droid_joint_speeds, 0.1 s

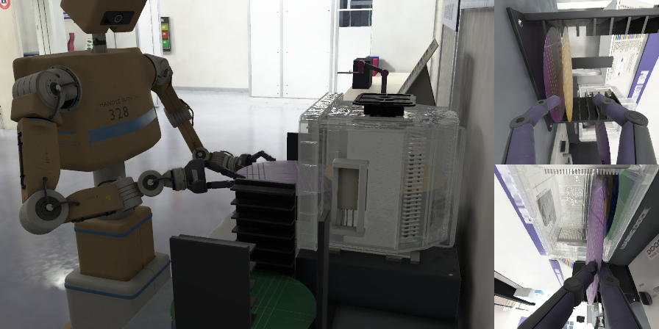R joints 15 31 -59 115 28 -14 -157, 464 -78 1066, 85 52 7, 6 4 -100, 0, tips 0 26 142, 0 37 158. L joints -13 51 -41 80 47 25 -122, 406 430 908, 98 -21 0, 0 0 100, 54, tips 0 35 146, 0 -35 146. Torso joints 571. Base. Camera 885 -1255 1455, -31 91 -29, 95 32 -2

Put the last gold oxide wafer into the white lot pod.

[0.17, -0.65, 0.05, -0.51, 0.30, -0.13, -0.36, 1.00, 0.000, 0.000, 0.000, 0.000, 0.000, 0.000, 0.00, 0.00, 0.00, 0.00, 0.00, 0.00, 0.00, 0.58, 0.000, 0.000, 0.000, 0.000, 0.000, 0.000, 0.000, 0.000, 0.000, 0.00]
